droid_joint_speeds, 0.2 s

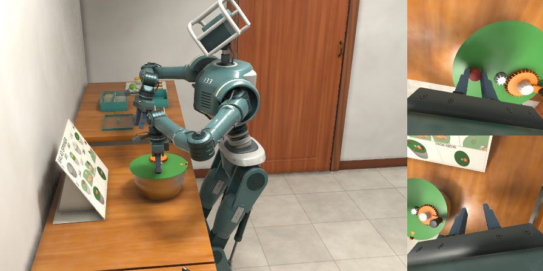R joints 79 45 -76 130 -108 93 65, 387 -122 220, 29 9 -95, 30 -95 0, 37. L joints 73 50 -83 125 -102 92 65, 356 169 144, 0 0 -100, -16 -99 0, 26. Torso joints 431. Base. Camera 641 1868 1007, -25 -89 -39, -96 27 0

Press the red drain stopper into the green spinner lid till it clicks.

[0.01, 0.01, 0.01, 0.03, 0.01, 0.01, 0.02, 0.67, 0.09, 0.01, 0.07, 0.05, 0.12, 0.09, 0.02, 1.00, -0.001, 0.000, 0.000, 0.00]
